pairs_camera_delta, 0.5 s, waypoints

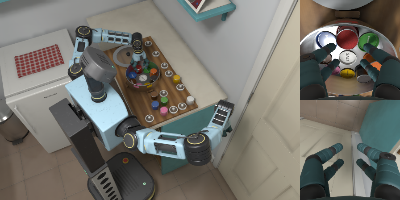R 359 153 1337, 12 52 84, -64 -61 47, 26, tips 19 -21 131, 19 21 131, -19 21 131, -19 -21 131. L -62 -215 1705, 7 64 77, 91 -36 22, 52, tips 19 33 131, 19 -35 132, -19 -30 131, -19 30 131. Base. Camera 1337, -4 -58 -81

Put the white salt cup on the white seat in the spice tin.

R: position x=+1 y=+1 z=+0 rotation rx=+0.1 ry=-0.1 rz=+0.0 grip=-1 thumb thumb_x=+0 thumb_y=+0 thumb_z=-1 index index_x=+0 index_y=+0 index_z=-1 middle middle_x=+0 middle_y=+0 middle_z=-1 ring ring_x=+0 ring_y=+0 ring_z=-1 | L: position x=+122 y=+54 z=-90 rotation rx=-5.0 ry=-7.9 rz=-16.2 grip=-2 thumb thumb_x=+0 thumb_y=+0 thumb_z=+0 index index_x=+0 index_y=+2 index_z=+0 middle middle_x=+0 middle_y=-2 middle_z=+0 ring ring_x=+0 ring_y=+2 ring_z=+0 | base forward=+0 left=+0 turn_left=+0.0
